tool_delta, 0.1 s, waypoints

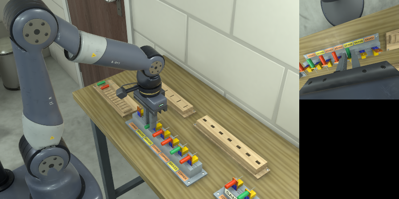R -30 744 816, -2 100 -1, -57 -1 82, 16. Base. Camera 827, -3 62 78, 100 4 0

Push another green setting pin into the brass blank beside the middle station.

R500500500500500500503 B500500500
